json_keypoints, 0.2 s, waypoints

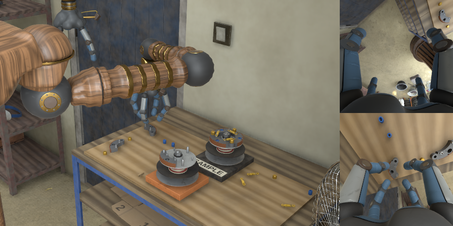R 721 -156 92, -2 0 -100, -18 98 0, 59, tips 0 -39 179, 40 0 179, 0 39 178, -40 0 179. L 666 188 314, 0 0 -100, 0 -100 0, 195, tips 0 110 179, 110 0 179, 0 -110 179, -110 0 179. Camera -689 -1043 900, 79 44 -43, 50 -87 2
{"right": {"points": [722.8, -155.3, 212.2, 728.2, -194.5, 92.2, 713.8, -117.0, 92.2], "thumb": [0.0, -39.5, 179.2], "index": [40.1, 0.1, 179.1], "middle": [-0.1, 38.9, 178.4], "ring": [-40.1, -0.1, 179.0]}, "left": {"points": [665.8, 187.9, 433.6, 665.8, 80.5, 313.3, 665.6, 295.9, 313.9], "thumb": [0.0, 109.8, 178.8], "index": [109.8, 0.0, 178.8], "middle": [0.0, -109.8, 178.8], "ring": [-109.8, 0.0, 178.8]}}

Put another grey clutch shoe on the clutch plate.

{"right": {"points": [736.6, -140.3, 191.2, 746.5, -178.6, 71.3, 726.8, -102.7, 71.1], "index": [40.2, 0.2, 179.1], "middle": [-0.1, 39.1, 178.4], "ring": [-40.2, 0.0, 178.7]}, "left": {"points": [665.1, 188.6, 431.9, 666.0, 81.1, 311.7, 663.8, 296.5, 312.1]}}
